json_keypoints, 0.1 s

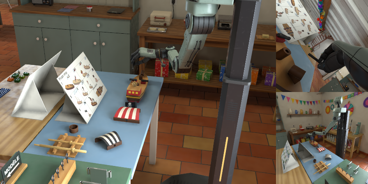R 555 -497 137, 72 -8 -69, 66 42 63, 4, tips 20 45 149, 27 69 150, 5 67 149, -13 49 79. Base. Camera -81 1479 963, 26 -85 -45, -95 -30 1
{"arm": {"points": [469.6, -487.7, 220.7, 547.6, -502.4, 129.9, 563.3, -492.4, 144.9], "thumb": [20.0, 45.2, 149.0], "index": [26.8, 68.9, 150.3], "middle": [5.0, 67.4, 149.4], "ring": [-13.4, 48.6, 79.3]}, "base": [0.0, 0.0, 0.000]}

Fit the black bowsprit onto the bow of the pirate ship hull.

{"arm": {"points": [434.7, -512.8, 211.0, 515.0, -536.1, 124.4, 528.4, -528.1, 136.9], "thumb": [20.0, 61.1, 143.6], "index": [26.6, 61.1, 147.7], "middle": [6.0, 60.0, 146.2], "ring": [-13.4, 48.6, 79.4]}}
